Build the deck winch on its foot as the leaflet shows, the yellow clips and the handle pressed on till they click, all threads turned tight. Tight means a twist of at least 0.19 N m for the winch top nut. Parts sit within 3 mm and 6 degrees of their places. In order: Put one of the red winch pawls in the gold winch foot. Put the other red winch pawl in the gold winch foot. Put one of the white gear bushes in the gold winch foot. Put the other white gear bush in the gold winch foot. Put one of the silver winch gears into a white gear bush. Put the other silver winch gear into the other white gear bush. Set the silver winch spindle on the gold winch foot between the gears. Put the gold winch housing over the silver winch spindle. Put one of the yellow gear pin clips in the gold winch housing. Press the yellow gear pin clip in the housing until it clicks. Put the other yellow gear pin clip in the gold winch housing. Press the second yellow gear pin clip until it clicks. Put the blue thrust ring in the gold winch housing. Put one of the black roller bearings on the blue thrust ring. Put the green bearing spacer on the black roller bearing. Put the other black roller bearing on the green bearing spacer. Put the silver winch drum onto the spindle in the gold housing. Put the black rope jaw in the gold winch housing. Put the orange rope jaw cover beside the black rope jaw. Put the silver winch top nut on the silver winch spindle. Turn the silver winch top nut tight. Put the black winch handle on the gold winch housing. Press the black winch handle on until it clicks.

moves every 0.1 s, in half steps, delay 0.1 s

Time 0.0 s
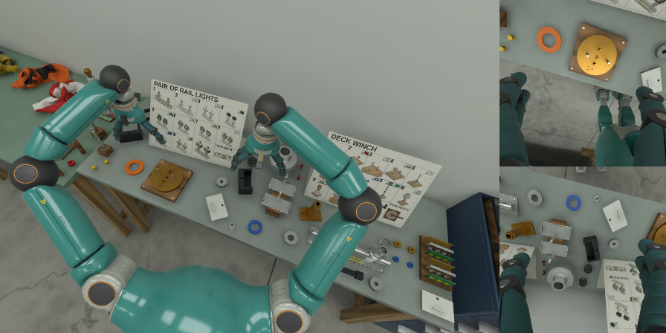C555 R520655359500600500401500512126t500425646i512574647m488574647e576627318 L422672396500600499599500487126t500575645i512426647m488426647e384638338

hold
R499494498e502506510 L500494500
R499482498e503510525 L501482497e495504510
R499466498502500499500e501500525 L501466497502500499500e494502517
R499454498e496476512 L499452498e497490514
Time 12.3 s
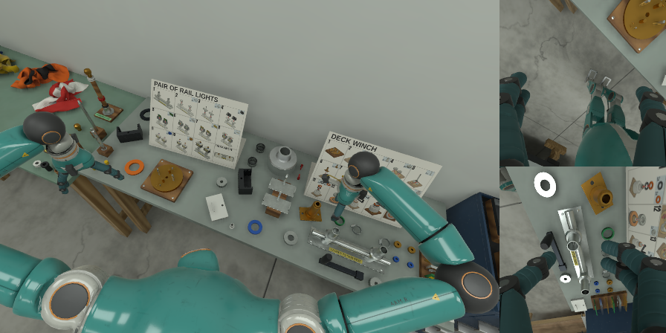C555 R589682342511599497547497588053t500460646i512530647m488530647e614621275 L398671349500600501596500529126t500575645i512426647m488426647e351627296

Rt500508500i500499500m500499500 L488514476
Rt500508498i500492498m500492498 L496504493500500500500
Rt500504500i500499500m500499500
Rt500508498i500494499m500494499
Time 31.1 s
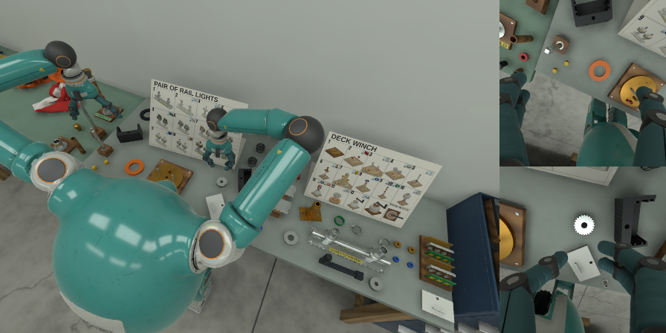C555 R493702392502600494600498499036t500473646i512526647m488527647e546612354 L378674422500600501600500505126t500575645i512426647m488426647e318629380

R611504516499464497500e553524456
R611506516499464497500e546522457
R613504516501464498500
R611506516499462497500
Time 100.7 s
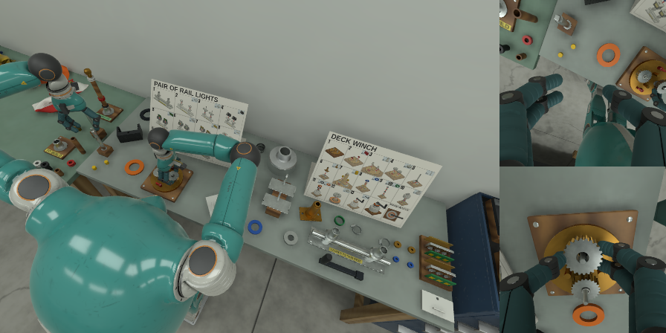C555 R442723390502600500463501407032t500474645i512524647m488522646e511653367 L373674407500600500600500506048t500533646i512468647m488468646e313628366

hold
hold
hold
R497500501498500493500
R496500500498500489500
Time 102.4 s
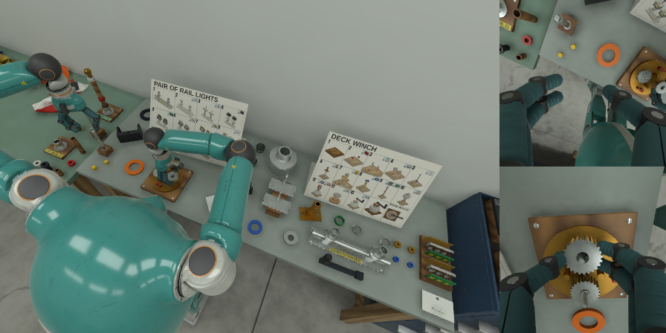C555 R442723390508600499463502407032t500474645i512524647m488522647e508652368 L373674407500600500600500506048t500533646i512468647m488468646e313628366

R495498502
R494498498
R498500495
R502500494
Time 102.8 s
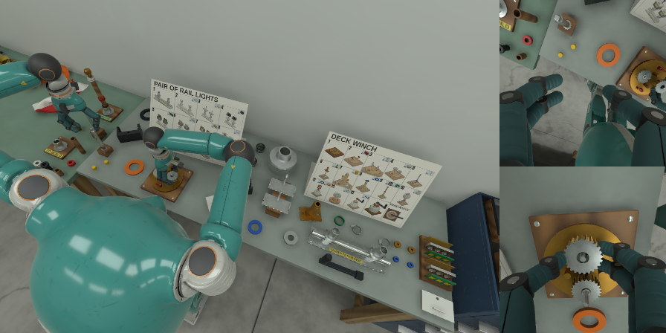C555 R441723391508600499463502407032t500474645i512524647m488523647e507652368 L373674407500600500600500506048t500533646i512468647m488468646e313628366

R505500498
R506500502
R502500505
R498500506
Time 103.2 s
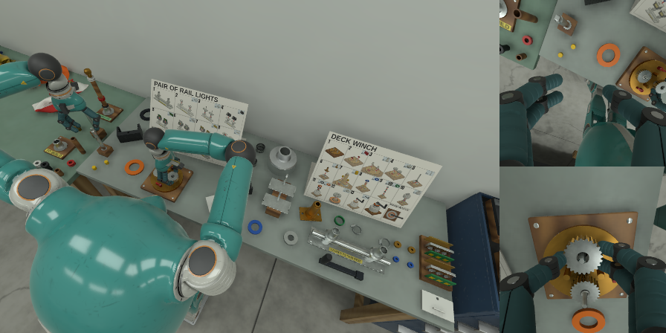C555 R442723390508600499463502407032t500474645i512524647m488523647e508652368 L373674407500600500600500506048t500533646i512468647m488468646e313628366

R495498502
R494498498
R499500497
R501504498
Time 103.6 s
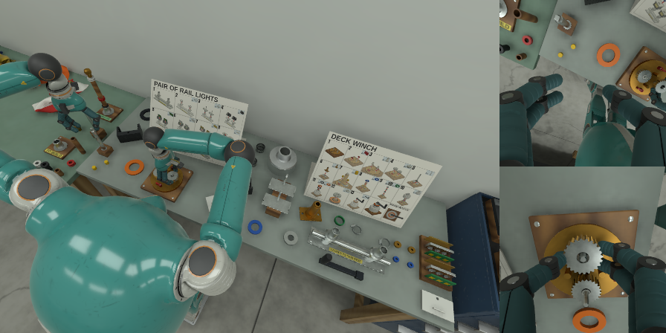C555 R441723391508600499463502407032t500474645i512524647m488523647e507652368 L373674407500600500600500506048t500533646i512468647m488468646e313628366

hold
hold
hold
R503506499499500504500
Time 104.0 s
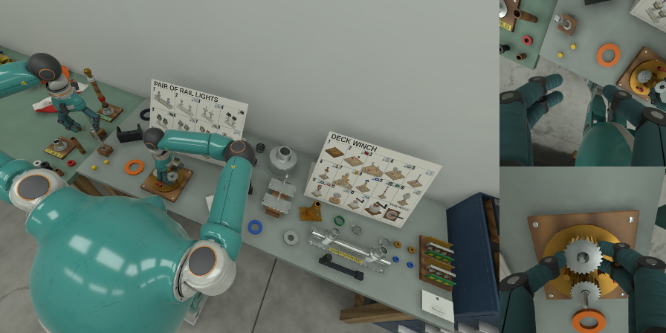C555 R441724390508600499463502407032t500474645i512524647m488523647e507653368 L373674407500600500600500506048t500533646i512468647m488468646e313628366

R504514500500500506500
R504516500
R502512501501500503500
hold
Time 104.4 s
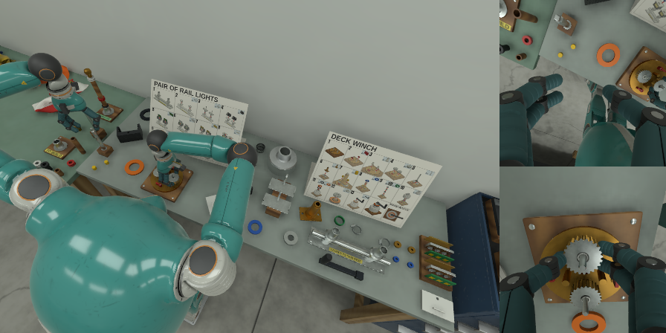C555 R442726390505600499463501407032t500474645i512524647m488523647e509654368 L373674407500600500600500506048t500533646i512468647m488468646e313628366

hold
hold
R500500500t500506499i500495499m500497499 L490512516500498500500t500491499i500509499m500508500
Rt500499500i500499500m500499500 L479526533500496500500t500488499i500512499m500512500
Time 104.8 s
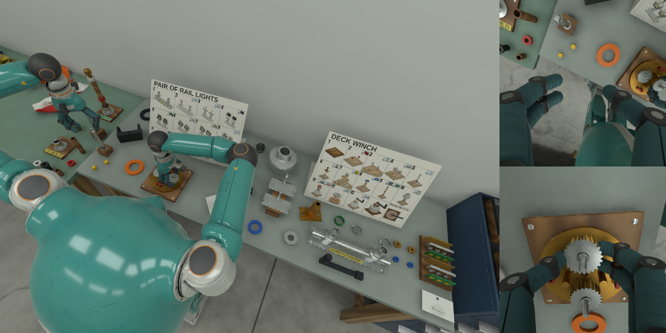C555 R442727390504600499463501407032t500474645i512524647m488523647e510655368 L373674408500600501600500506048t500533646i512468647m488468646e313628366

Rt500498500i500502500m500502500 L471540549498494499500t500492500i500508500m500508500
R500494500t500497500i500503500m500503500 L466546558500492500500t500492498i500506499m500506499
R503472497t500497500i500504500m500504500 L463548561500492500500t500498500i500502500m500502500
R514446492500498500500t500494500i500506500m500508500 L464546557502494501500t500492497i500507498m500507498
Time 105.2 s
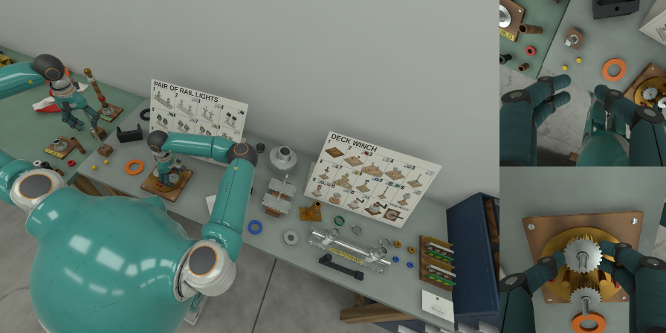C555 R442726390504600499463501407037t500471646i512527647m488525647e510655368 L366683418500600500599500511026t500522645i512478646m488478646e313629367

R540436478500488500500t500496500 L471538545502494501500t500483494i500514496m500514496
R566438465500476500500 L479528533t500499500i500502500m500502500
R583446454500468500500 L491514518t500493499i500506499m500506499
R591452450500464500500 L497504508t500510505i500493503m500493503
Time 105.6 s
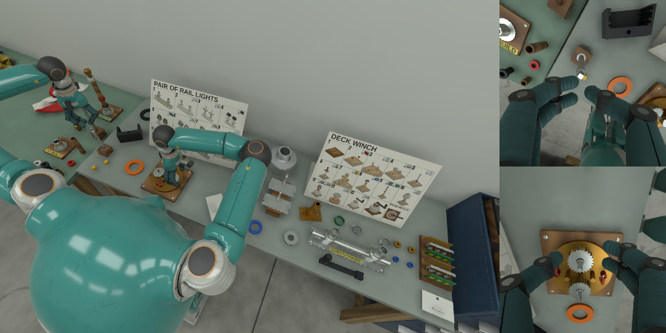C555 R452713385504600500474501403048t500467645i512532647m488532647e519647364 L360690427500600500599500514009t500513642i512486645m488486644e314630370

R593458449497462501500 Lt500508503
R593458449497462501500
R593458451500464500500
R595460452500464500500e584472416 Lt500501500i500499500
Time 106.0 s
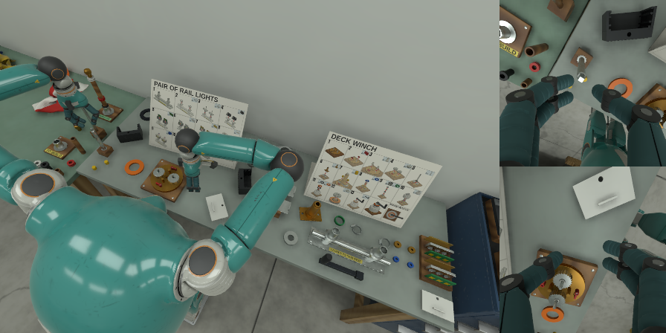C555 R472703374502600501502501400048t500467645i512532647m488532647e540642352 L360691428500600500599500514022t500520645i512481647m488481647e314631370

R595462452498464499500
R596462452498462499500
R596464452498462499500
R598464453498462499500
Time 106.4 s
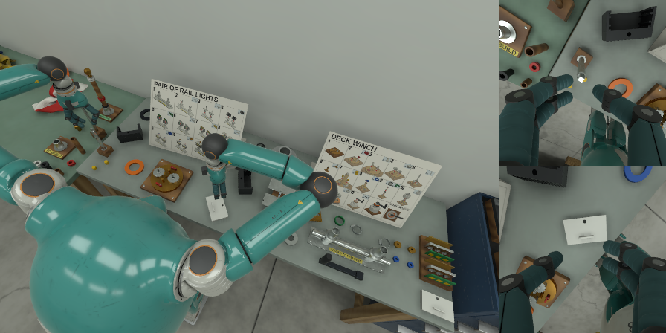C555 R492695364501600502529501404048t500467645i512532647m488532647e557637333 L360691428500600500599500514023t500521645i512481647m488480647e314630370

R598464453498464499500
R598464453498464499500
R598464453498462499500
R599464456498462499500
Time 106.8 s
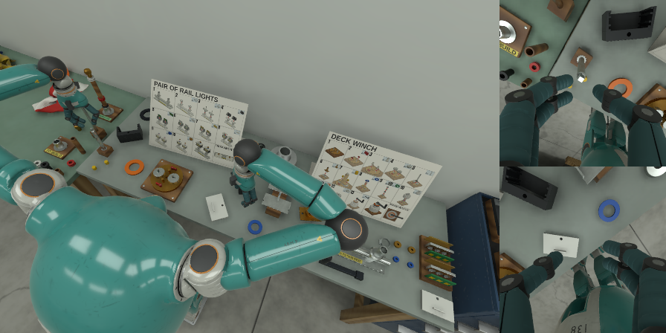C555 R513687354500600501553501415048t500467645i512532647m488532647e568634306 L360690428500600500599500514023t500521645i512481647m488480647e314630370

R599464456498470499500
R599464456498480499500
R598464455
R592466457
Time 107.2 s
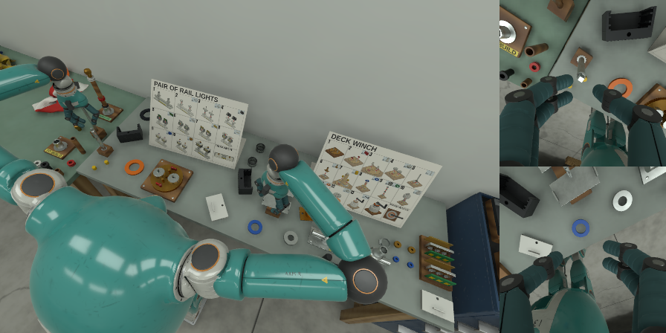C555 R534680344499600500568501427048t500467645i512532647m488532647e568631280 L360690428500600500599500514023t500521645i512481647m488480647e314630370

R576472466
R558480475
R531490486
hold
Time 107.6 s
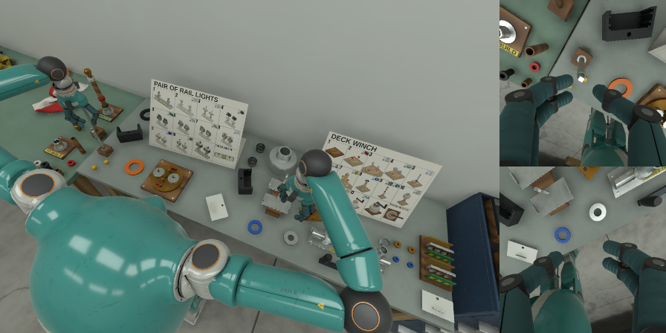C555 R549674337499600500568501427048t500467645i512532647m488532647e564628265 L360690428500600500599500514023t500521645i512481647m488480647e314630370

hold
R499500502
hold
hold
L500514500500502500500t500499500i500501500m500501500
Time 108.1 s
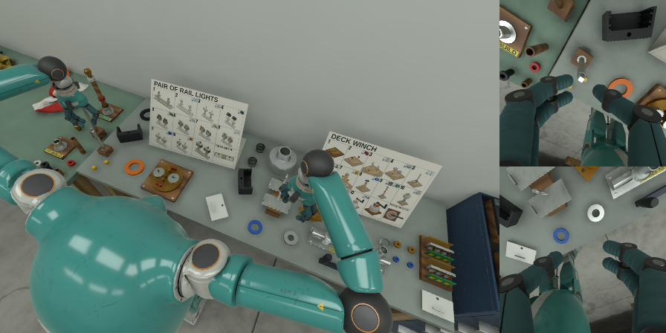C555 R550674337499600500569500427048t500467645i512532647m488532647e564628264 L360690428500600500599500514023t500521645i512481647m488480647e314630370

L502532501500504500500t500496499i500504499m500504499
L503544499500506500500t500497500i500504500m500504500
L501548498500506500500i500502499m500502499
L500548500500506500500t500496499i500504499m500504499
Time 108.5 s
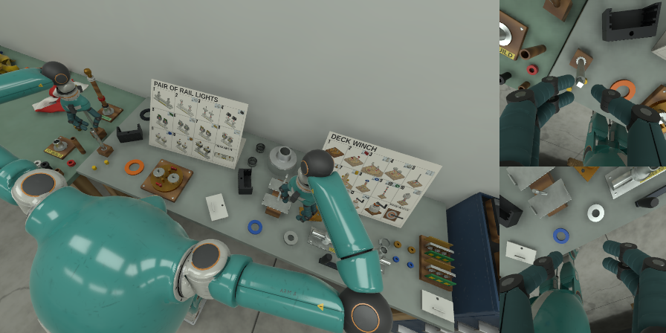C555 R549674337500600500569500427048t500467645i512532647m488532647e564628264 L361696428500600500599500511018t500518645i512483646m488483646e314631370

L500544500t500499500i500501500m500501500
L500536500t500497499i500503500m500503500
L500526500t500500501i500499500m500499500
L500514500t500496499i500502499m500502499
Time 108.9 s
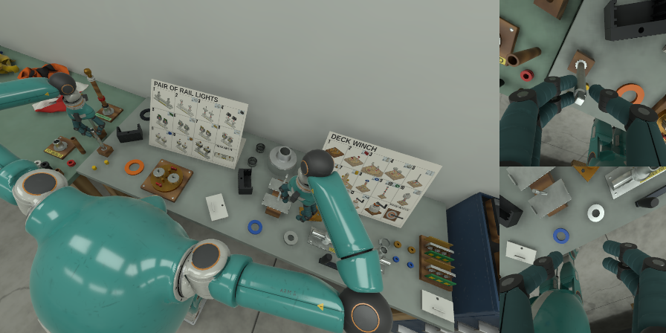C555 R549674337500600500569500427048t500467645i512532647m488532647e564628264 L360705427500600500600500509014t500516645i512485646m488485646e314632372

L500504500t500501501i500499501m500499501
Li500499501m500499501
hold
hold
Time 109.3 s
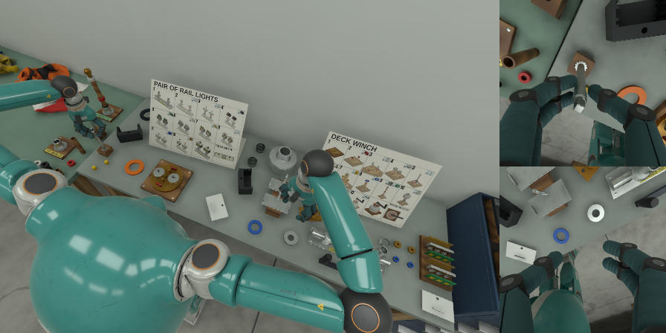C555 R549674337500600500569500427048t500467645i512532647m488532647e564628264 L360707428500600500600500509014t500516646i512485647m488485647e314633372

Lt500496500i500504500m500504500
Lt500495500i500505500m500505500
Lt500495500i500505500m500505500
Lt500495500i500505500m500505500
Lt500499499i500501499m500501499
Lt500496498i500503499m500503499
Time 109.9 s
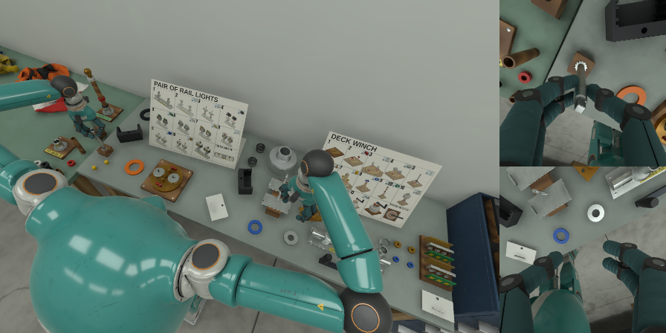C555 R549674337500600500569500427048t500467645i512532647m488532647e564628264 L360707428500600500600500509006t500512646i512489647m488489647e314633372

Lt500493496i500506497m500505497
Lt500491496i500507497m500507497
L500496500
L500482500
L500464500
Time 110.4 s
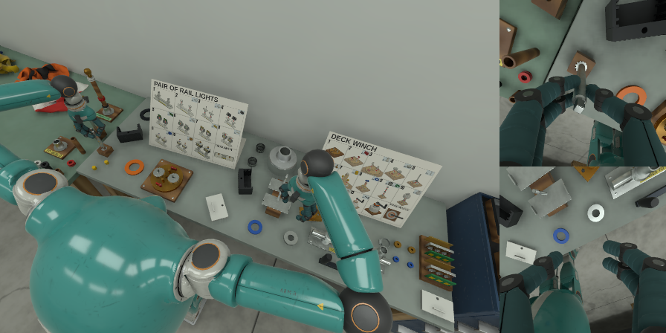C555 R549674337500600500569500427048t500467645i512532647m488532647e564628264 L360707427500600500600500509004t500511645i512489646m488490646e314633372

L500452500
L500450500
L500468500
L500488500
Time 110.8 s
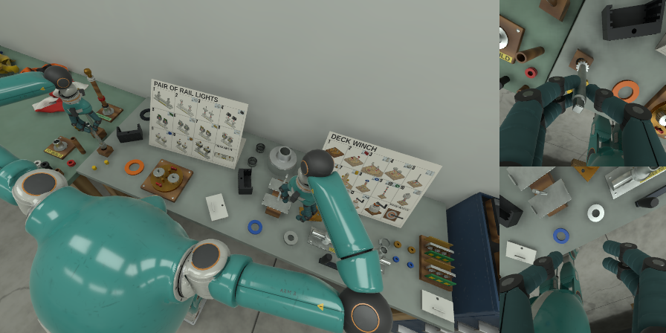C555 R549674337500600500569500427048t500467645i512532647m488532647e564628264 L360697428500600500600500509004t500511645i512489646m488490646e314631370

hold
hold
L525492490
L554482480500498500500
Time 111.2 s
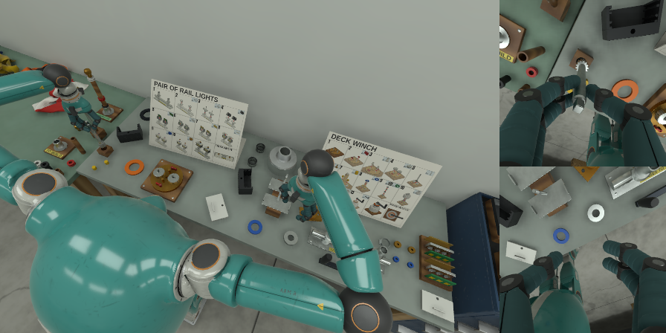C555 R549674337500600500569500427048t500467645i512532647m488532647e564628264 L361697427500600500600500509004t500511645i512489646m488490646e314631370

L579476470500496500500
L592474464500494500500
L598472459497494501500
L599472456497494501500
